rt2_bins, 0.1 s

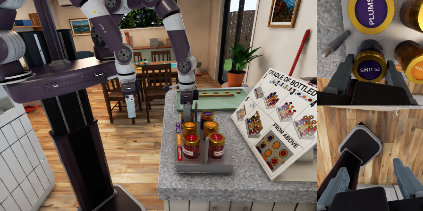R 285 114 173, -1 -1 -100, 81 -59 0, 80. L 431 305 111, 3 1 -100, 50 -87 0, 56. Base. Camera 812 -250 480, -64 64 -43, 72 69 -6

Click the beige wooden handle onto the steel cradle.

0 128 128 128 128 128 128 39 128 128 130 128 129 127 70 128 128 128
